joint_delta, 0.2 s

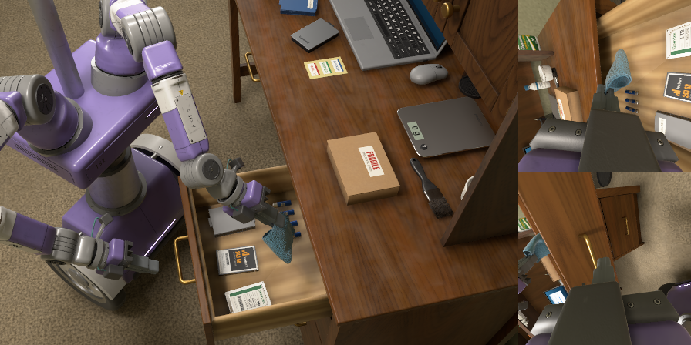R joints 60 47 18 128 106 30 -110, 405 -247 69, 65 49 -58, -46 -35 -81, 0. L joints -42 67 -19 76 -66 40 16, 626 -48 197, 66 29 -69, -64 -28 -72, 4. Torso joints 90. Camera 948 -633 1300, -31 50 -81, 84 54 0

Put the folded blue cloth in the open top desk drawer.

R500500500500499500501500 L509553484477480471537496
